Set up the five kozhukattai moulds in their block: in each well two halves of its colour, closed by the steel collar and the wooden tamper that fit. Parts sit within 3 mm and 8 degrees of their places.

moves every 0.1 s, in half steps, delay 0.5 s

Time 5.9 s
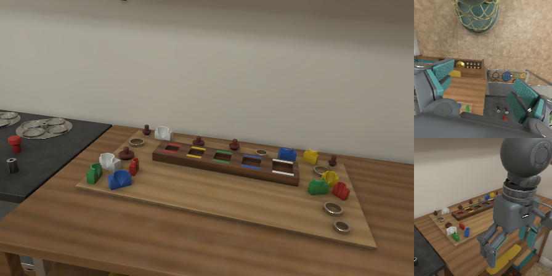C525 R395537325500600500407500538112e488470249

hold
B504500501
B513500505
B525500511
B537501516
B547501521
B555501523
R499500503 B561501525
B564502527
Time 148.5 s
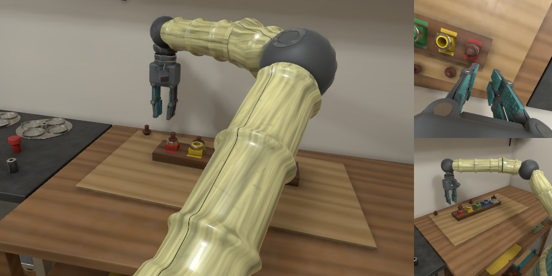C525 R470579471500600498403500523030e534519367

R476550534e466534526
R490540516
R496526506
hold
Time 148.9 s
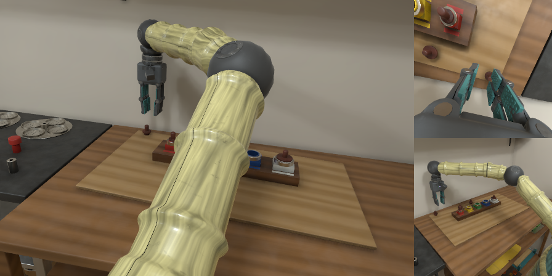C525 R458584488500600498403500523030e514527380

hold
hold
R500510500
R498522501
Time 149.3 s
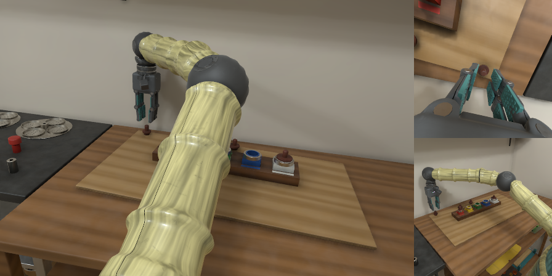C525 R454594494500600499403501523030e505534386

R498532501
R498534501
R500528500
R500518500
R499508498
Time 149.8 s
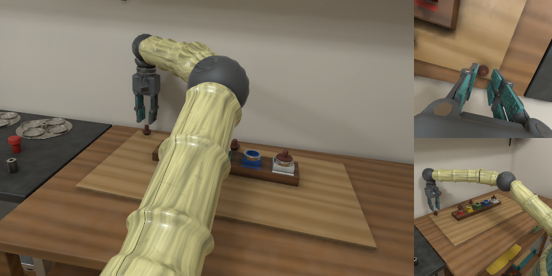C525 R454595494500600499403501523030e505535387

hold
R500498500
R500498500500500500478
hold
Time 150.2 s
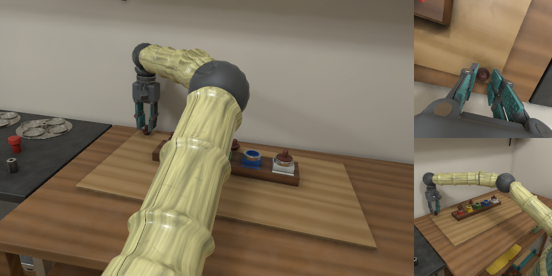C525 R453602495500600499403501523030e506537387

hold
hold
R500496500
R502480499e502498499
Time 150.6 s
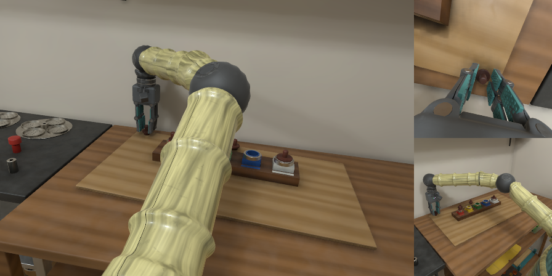C525 R454603495500600499403501523030e506538387

R505458496500500500497e502488495
R516434483e514468484
R532418469e532452471
R552424452e562450459
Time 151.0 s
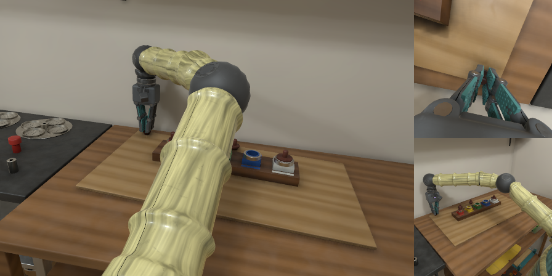C525 R453603495500600499403501523010e506538387

R568444438e584454448
R577468429e594462443
R579482426e598470437
R581492425e598480437
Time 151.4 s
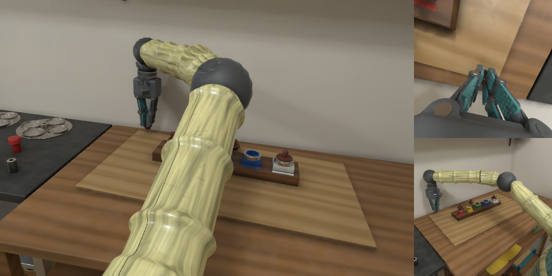C525 R455595493500600499403501523010e508534386

R583496424e595486434
R583500424e589490432
R581502425e585494432
R573510435e573500440
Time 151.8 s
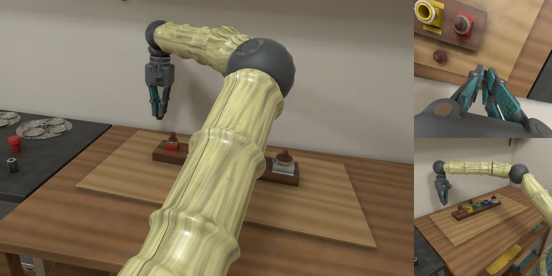C525 R468582481500600500403500523010e524524375

R559520447e559506451
R533528468e536512474
R512528488e516512492
R502518499
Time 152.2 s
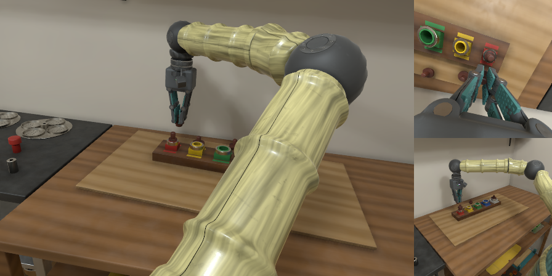C525 R486581464500600500403500523010e545520360

hold
hold
hold
R498502501
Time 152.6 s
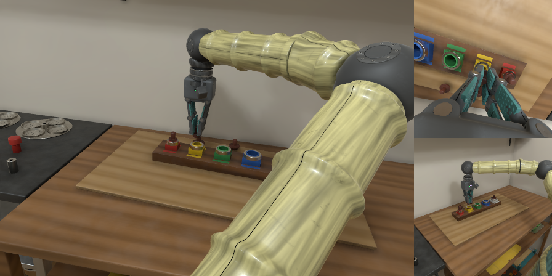C525 R498584453500600500403500523010e558521349

R499504498
R499508498
R500510500
R498512501
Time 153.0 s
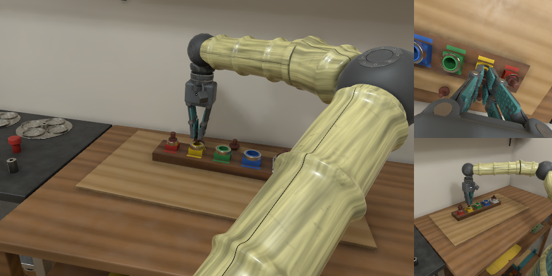C525 R499587453500600499403500523010e558522349

R498512501
R500510500
R500508500
R499508498
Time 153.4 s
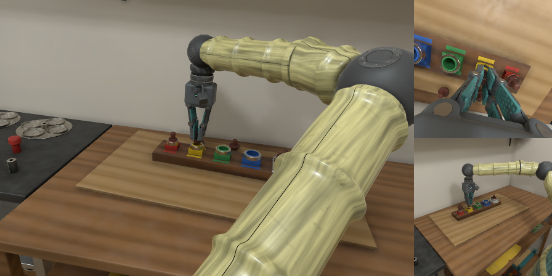C525 R499588453500600499403500523010e559522349

R497506499
hold
hold
R500500500500500500512
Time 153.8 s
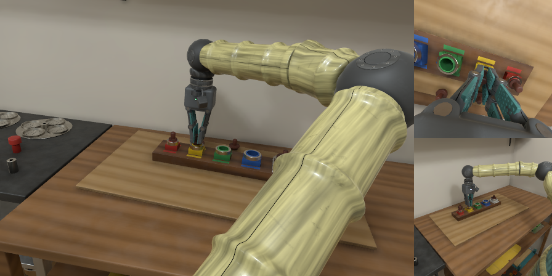C525 R499591453500600499403500523010e559523350

hold
hold
hold
hold
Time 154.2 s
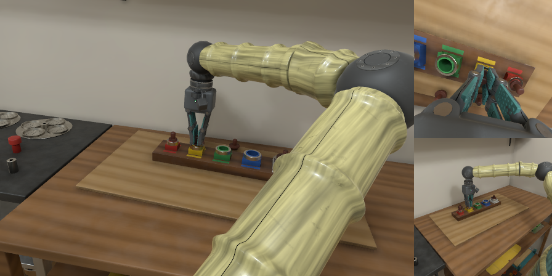C525 R499592453500600499403500523010e559523350

R497484499
R498466501500500500508e496492497
R501458520e486494509
R502466546e471498527
R504488576e455508549
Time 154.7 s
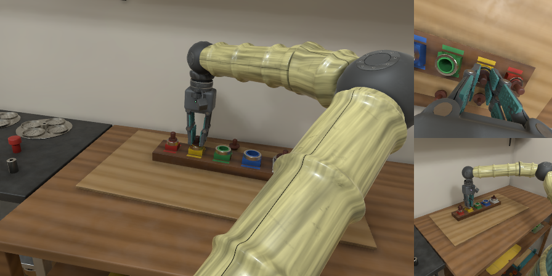C525 R499592453500600499403500523022e559523350

R504508596e445524565
R504532589e448532563
R500546569e462534550
R501544539
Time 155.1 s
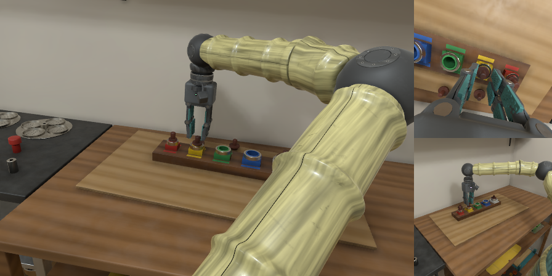C525 R499586454500600499403500523030e557522350

R500536518
R500522504
hold
hold
